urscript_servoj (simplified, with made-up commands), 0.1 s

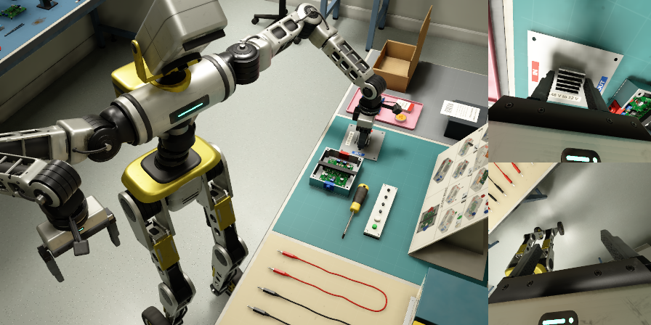R joints 10 111 12 112 118 -102 25, 310 -394 1199, 0 0 -100, 0 -100 0, 110. L joints 89 103 -117 96 87 -62 20, 247 566 872, 0 0 -100, 46 -89 0, 55. Torso joints 472. Base. Camera 936 -515 2005, -54 45 -71, 65 76 -2
right: servoj([0.1761, 1.9367, 0.2166, 1.9545, 2.0662, -1.7821, 0.4439])
right: rq_move(0)
left: servoj([1.5458, 1.8041, -2.0430, 1.6716, 1.5240, -1.0752, 0.3526])
left: rq_move(127)
set_torso([0.472])
set_base([0.000, 0.000, 0.0000])

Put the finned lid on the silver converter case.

left: servoj([1.5448, 1.8072, -2.0425, 1.6752, 1.5224, -1.0750, 0.3535])
left: rq_move(181)
set_base([0.000, 0.000, -0.0002])
